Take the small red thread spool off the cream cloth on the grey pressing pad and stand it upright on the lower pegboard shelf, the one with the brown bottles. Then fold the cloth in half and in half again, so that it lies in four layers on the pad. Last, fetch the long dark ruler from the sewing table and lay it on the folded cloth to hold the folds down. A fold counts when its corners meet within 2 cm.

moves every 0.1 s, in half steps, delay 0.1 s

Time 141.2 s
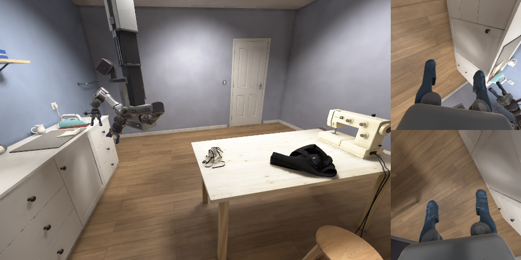C521 R290602566497596473401500512072e277540637 L357609505444582515421442521072e445557515

B461561547
B460563549
B459564549
B459565550
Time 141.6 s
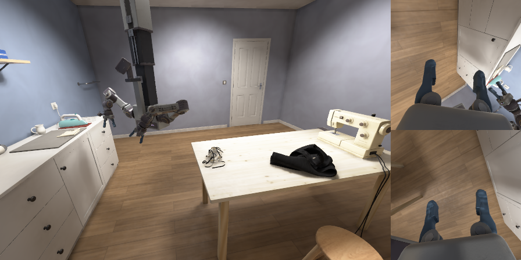C521 R327603554501596473400500498072e304540623 L402609503443582507419442509072e488557526

B459566551
B458566551
B458566551
L499500503 B458566551
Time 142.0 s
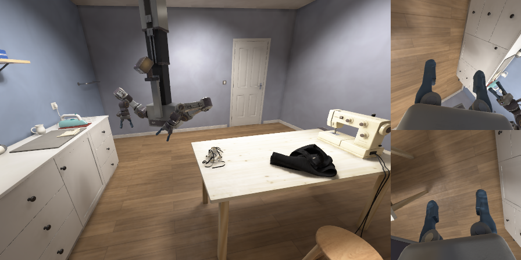C521 R367603548505596473401500483072e334540612 L449609508442582498418442497072e530557543

B459565550
B459564549
B460563548
B461562548
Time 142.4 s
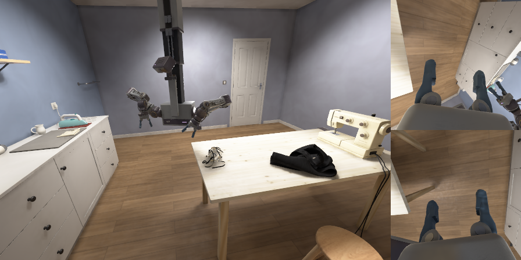C521 R407603547509596474405500469072e365540606 L493609520443582490420442486072e569557566

B463560546
B464558545
B465556543
B467553541
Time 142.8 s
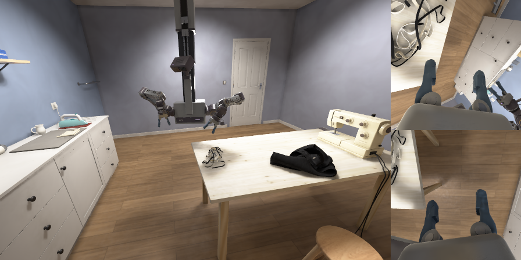C521 R443603552512596475410500457072e394540605 L532609536445582483422442475072e601557591

B469550538
B471547536
B473544534
B475541531
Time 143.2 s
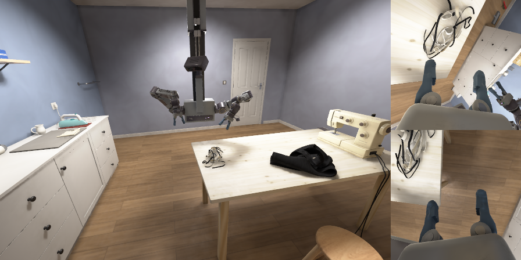C521 R471603559514596477415500448072e417540606 L562609552447582477425442467072e624557615

B477537528
B480533525
B483529522
B486525519
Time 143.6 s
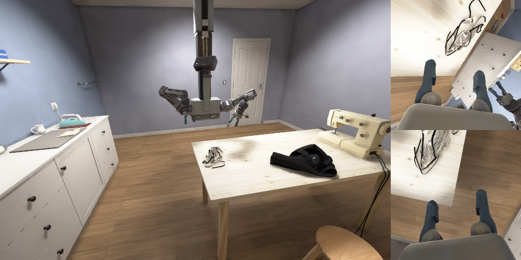C521 R491603566516596478419500441072e433540609 L582609566449582473428442462072e639557633

B488521516
B490517512
B493512509
B496507505
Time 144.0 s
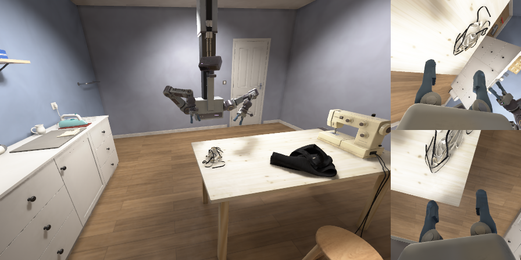C521 R501603570517596479421500438072e441540611 L591609574450582471429442459072e647557643

hold
B501503502
B504506505
B507511509
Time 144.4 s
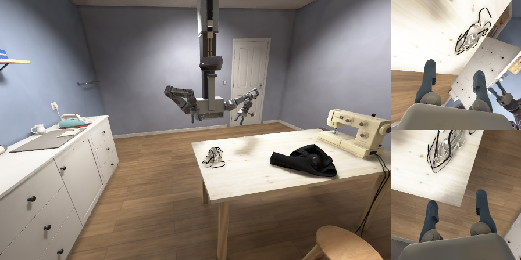C521 R503603569517596479422500438072e443540610 L593609574450582471430442458072e648557644

B510516512
B513521515
B515525518
B518529522
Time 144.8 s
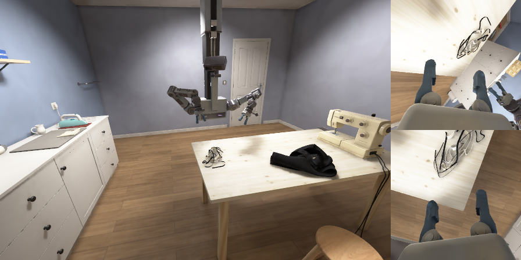C521 R515603565518596479425500434072e454540603 L605609573452582469432442455072e657557645

B520532525
B523536527
B525540530
B527545533
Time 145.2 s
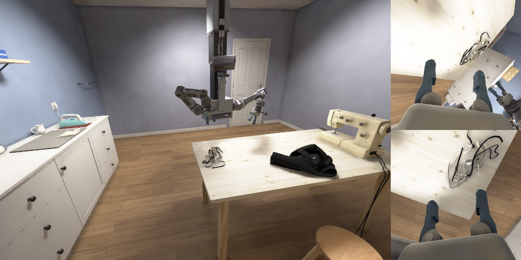C521 R539603557520596481430500429072e475540590 L628609573454582465435442450072e674557649

B528548536
B530551538
B532553540
B534556542
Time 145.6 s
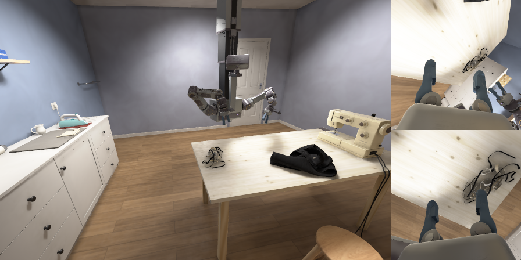C521 R572603551521596483438500421072e505540577 L659609576458582460441442443072e697557656

B535559544
B536561545
B537563547
B538564548
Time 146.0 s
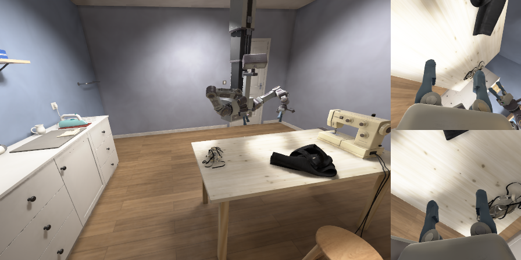C521 R613603547523596486449500414072e543540564 L696609583464582455449442436072e723557668

B538566549
B539567549
B539567550
B540567550
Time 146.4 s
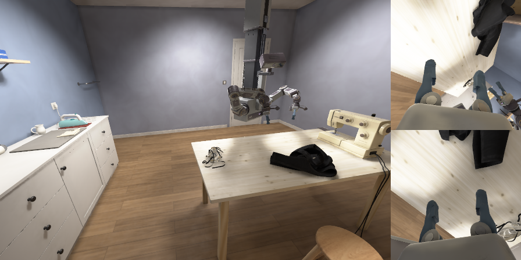C521 R658603550525596490462500408072e586540556 L735609597471582450459442430072e749557685

B540568550
B539568550
B539567550
B538565549
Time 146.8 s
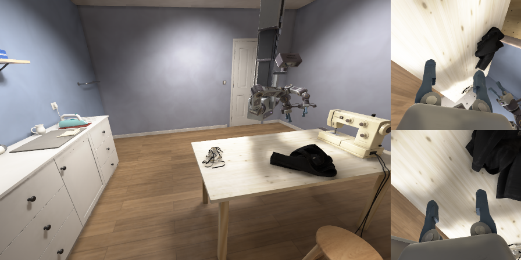C521 R703603559526596493475500403072e631540555 L772609617478582447469442424072e774557706

B538564548
B537562547
B536561545
B535559543
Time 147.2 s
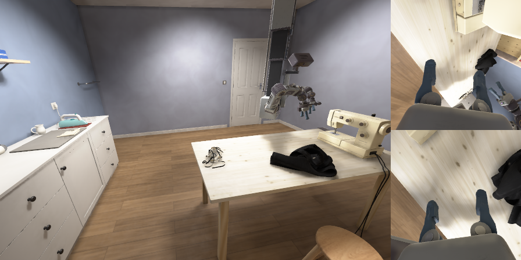C521 R744603573527596497489500401072e672540559 L804609640486582444480442421072e793557728

B533556542
B532553540
B530550538
B528547535
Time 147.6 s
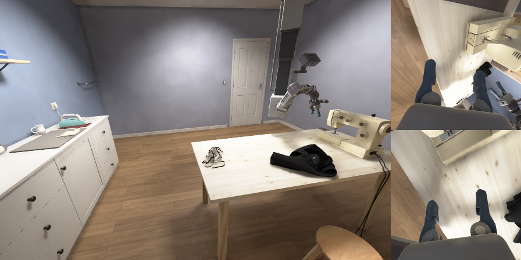C521 R776603589527596500501500400072e707540567 L829609663492582443489442419072e808557749

B526544533
B525540530
B523536527
B520532524
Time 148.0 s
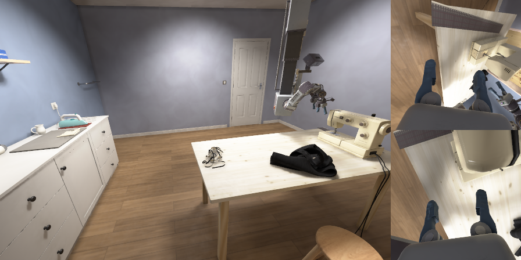C521 R800603605527596503509500400072e733540576 L846609683498582442497442418072e817557767

B517528521
R497500499500500500500 B500499500
hold
hold
